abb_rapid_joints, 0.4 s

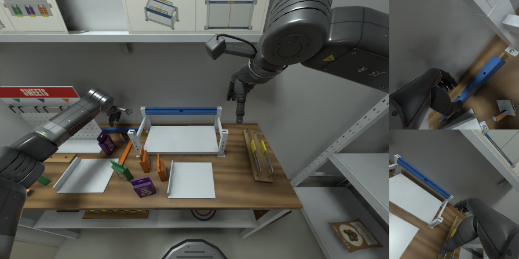R joints 122 40 -82 114 -97 94 -107, 455 -118 310, 0 0 -100, 100 0 0, 96, tips 15 -12 123, 21 106 124, 4 106 125, -13 107 122, -28 104 102. L joints 80 44 -68 66 43 -70 16, 664 432 79, -6 41 -91, -100 -3 5, 36, tips 15 -21 124, 21 -73 125, 4 -72 125, -12 -73 122, -27 -75 109. Torso joints 231. Base. Head 0 37. Camera 130 1 524, 73 0 -68, 0 -100 0
T_ROB_R: MoveAbsJ [122.1,39.6,-82.4,113.5,-97.1,94.1,-106.8], vmax, fine, tool0;
T_ROB_R: g_MoveTo 96.0;
T_ROB_R: Set_thumb [14.9,-12.0,123.1];
T_ROB_R: Set_index [21.1,105.6,124.2];
T_ROB_R: Set_middle [3.9,106.3,125.3];
T_ROB_R: Set_ring [-12.5,106.7,121.6];
T_ROB_R: Set_little [-28.2,104.4,102.2];
T_ROB_L: MoveAbsJ [79.9,44.5,-67.8,66.0,42.7,-70.0,16.0], vmax, fine, tool0;
T_ROB_L: g_MoveTo 36.3;
T_ROB_L: Set_thumb [15.1,-21.1,124.1];
T_ROB_L: Set_index [21.1,-72.7,125.4];
T_ROB_L: Set_middle [4.3,-72.3,125.0];
T_ROB_L: Set_ring [-12.1,-73.0,121.9];
T_ROB_L: Set_little [-27.2,-75.3,109.3];
Set_torso [231.0];
Set_base [0.0,0.0,0.0];
Set_head [0.0,37.2];

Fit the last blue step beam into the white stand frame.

T_ROB_L: MoveAbsJ [79.3,44.5,-69.1,61.2,40.7,-66.5,10.1], vmax, fine, tool0;
T_ROB_L: g_MoveTo 36.8;
T_ROB_L: Set_thumb [15.3,-21.0,124.0];
T_ROB_L: Set_index [21.1,-73.1,125.5];
T_ROB_L: Set_middle [4.3,-72.8,125.1];
T_ROB_L: Set_ring [-12.1,-73.0,122.0];
Set_base [0.2,-0.1,0.0];
